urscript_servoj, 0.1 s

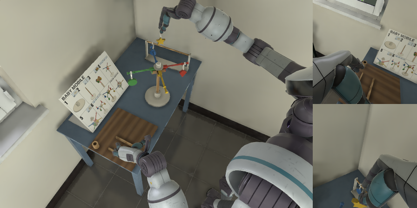R joints 69 38 -36 90 31 -85 70, 879 -310 407, 21 26 -94, 79 -62 1, 8, tips 21 36 153, 24 73 155, 9 54 85. L joints 3 29 -1 135 13 -73 90, 547 262 222, 43 -54 -72, -63 -75 19, 119, tips 21 14 152, 30 -130 154, 6 -130 154. Torso joints 527. Base. Camera 172 507 1251, 36 -41 -84, -73 -68 2
servoj([1.2122, 0.6716, -0.6293, 1.5739, 0.5374, -1.4803, 1.2268]) # right
rq_move(239) # right
set_thumb([0.021, 0.036, 0.153]) # right
set_index([0.024, 0.073, 0.155]) # right
set_middle([0.009, 0.054, 0.085]) # right
servoj([0.0511, 0.5115, -0.0106, 2.3502, 0.2349, -1.2733, 1.5708]) # left
rq_move(0) # left
set_thumb([0.021, 0.014, 0.152]) # left
set_index([0.030, -0.130, 0.154]) # left
set_middle([0.006, -0.130, 0.154]) # left
set_torso([0.527])
set_base([0.000, 0.000, 0.0000])

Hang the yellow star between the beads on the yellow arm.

servoj([1.2167, 0.6804, -0.6212, 1.6224, 0.6465, -1.4591, 1.1128]) # right
rq_move(255) # right
set_thumb([0.022, 0.041, 0.152]) # right
set_index([0.025, 0.068, 0.154]) # right
servoj([0.0524, 0.5116, -0.0109, 2.3505, 0.2345, -1.2748, 1.5711]) # left
set_thumb([0.021, 0.013, 0.152]) # left
